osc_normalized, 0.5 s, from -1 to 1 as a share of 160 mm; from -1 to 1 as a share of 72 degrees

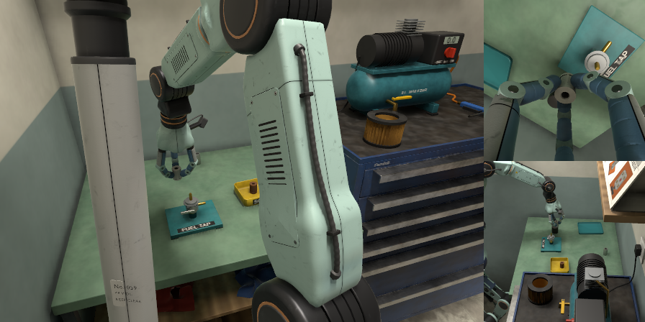R 385 312 150, 17 13 -98, -89 -40 -21, 15, tips 0 -13 146, 15 8 146, -14 8 146. Base. Camera -293 58 557, 87 10 -48, 11 -99 -1

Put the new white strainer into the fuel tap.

[-0.102, -0.201, -0.156, -0.008, 0.009, -0.007, 1.00, 0.000, 0.000, 0.000, 0.000, 0.000, 0.000, 0.000, 0.000, 0.000, 0.000, 0.000, 0.000]
